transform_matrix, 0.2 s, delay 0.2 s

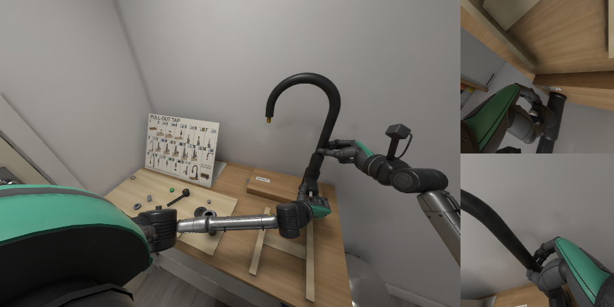R 628 23 1034, 15 90 -40, 99 -16 1, 19, tips 23 31 123, 23 66 126, 6 64 125, -10 43 56, -22 42 51. L 560 21 900, 99 14 1, -11 70 71, 39, tips 14 -19 124, 25 -72 125, 8 -74 125, -10 -43 56, -22 -41 51. Base. Head 32 31. Camera 118 48 1340, 67 46 -59, 53 -84 -5
right matrix: 0.052 0.987 0.151 0.628 0.399 -0.159 0.903 0.023 0.916 0.014 -0.402 1.034; gripper: 0.019; thumb: 0.023 0.031 0.123; index: 0.023 0.066 0.126; middle: 0.006 0.064 0.125; ring: -0.010 0.043 0.056; little: -0.022 0.042 0.051
left matrix: -0.096 -0.106 0.990 0.560 0.704 0.696 0.143 0.021 -0.704 0.710 0.008 0.900; gripper: 0.039; thumb: 0.014 -0.019 0.124; index: 0.025 -0.072 0.125; middle: 0.008 -0.074 0.125; ring: -0.010 -0.043 0.056; little: -0.022 -0.041 0.051
base: 0.000 0.000 0.000
head: 0.566 0.547

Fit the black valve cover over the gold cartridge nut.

right matrix: 0.059 0.987 0.149 0.629 0.397 -0.160 0.904 0.024 0.916 0.006 -0.401 1.033; gripper: 0.004; thumb: 0.027 0.066 0.106; index: 0.020 0.047 0.119; middle: 0.006 0.047 0.117; little: -0.021 0.042 0.051
left matrix: -0.095 -0.106 0.990 0.558 0.703 0.697 0.142 0.020 -0.705 0.709 0.009 0.898; gripper: 0.035; index: 0.025 -0.071 0.125; ring: -0.010 -0.043 0.055; little: -0.021 -0.041 0.051
